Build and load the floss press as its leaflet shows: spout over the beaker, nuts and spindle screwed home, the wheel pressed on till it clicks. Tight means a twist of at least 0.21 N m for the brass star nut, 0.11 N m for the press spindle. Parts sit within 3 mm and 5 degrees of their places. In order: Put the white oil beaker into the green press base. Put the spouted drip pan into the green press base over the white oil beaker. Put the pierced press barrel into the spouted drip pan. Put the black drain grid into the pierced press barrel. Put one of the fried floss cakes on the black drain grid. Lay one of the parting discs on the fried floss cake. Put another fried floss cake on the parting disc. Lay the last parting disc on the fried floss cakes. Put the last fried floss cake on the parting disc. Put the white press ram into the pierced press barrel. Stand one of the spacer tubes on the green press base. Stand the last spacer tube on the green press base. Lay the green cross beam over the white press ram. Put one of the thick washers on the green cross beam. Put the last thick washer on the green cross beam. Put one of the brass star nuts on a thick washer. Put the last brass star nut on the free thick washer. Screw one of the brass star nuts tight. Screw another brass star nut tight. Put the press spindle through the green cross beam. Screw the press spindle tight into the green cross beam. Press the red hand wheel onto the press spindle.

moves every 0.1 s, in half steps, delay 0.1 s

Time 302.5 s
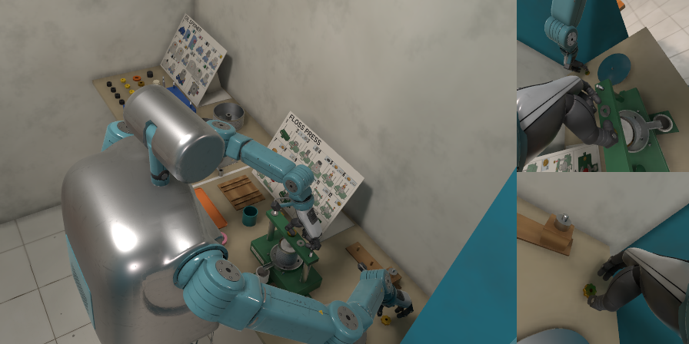C542 R633800431500600500599500510044t515517624i524576625m507577625e567723375 L560765468479597515421474556025t516481606i516426607m506457574e494711517

L498482501488504483500
L501482497487504482500e475504527
L502486495486502480500
L502488495485502481500
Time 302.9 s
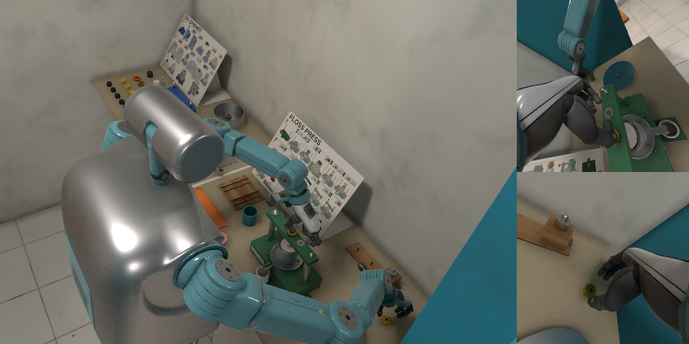C542 R633800431500600500599500510044t515517624i524576625m507577625e567723375 L561761467490599508420487559025t516481606i516426607m506457574e490712522

L501492497487502486500
L500496500495502494500
hold
hold
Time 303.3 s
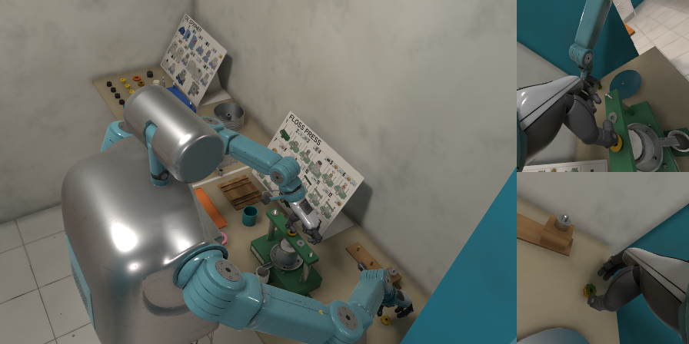C542 R633800431500600500599500510044t515517624i524576625m507577625e567723375 L561760466500600500420500560025t516481606i516426607m506457574e485715525

hold
hold
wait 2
L503506501500488500500t500496500i500504500
L503512503500478500500
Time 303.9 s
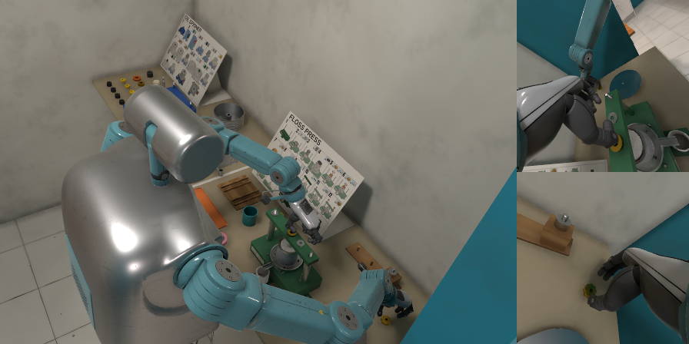C542 R633800431500600500599500510044t515517624i524576625m507577625e567723375 L561760466500600500420500560025t516481606i516426607m506457574e485715525

L503520501500472500500
L501526502500472500500
L501532502500472500500t500502500i500501500
L500530500499474498500t500501500i500502500m500500497
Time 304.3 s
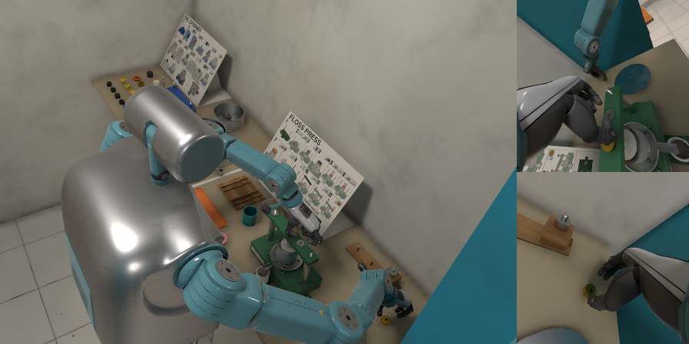C542 R633800431500600500599500510044t515517624i524576625m507577625e567723375 L562764467500600500409500542019t516477606i517429607m506457574e484718524

L499522498500484500500t500499500i500501500m500499500
L500514500t500499500i500501500
Lt501499500i500499500m500500502
Lt501499500
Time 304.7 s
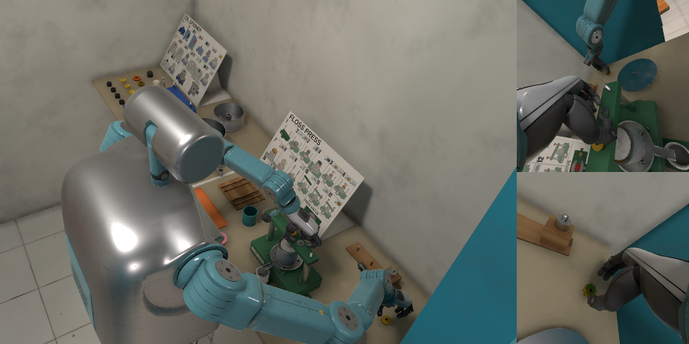C542 R633800431500600500599500510044t515517624i524576625m507577625e567723375 L562768467500600500406500533019t516477606i517431607m506456574e484721522

Lt500499500
hold
hold
hold
L500502500
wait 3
Lt501495500i501504500
hold
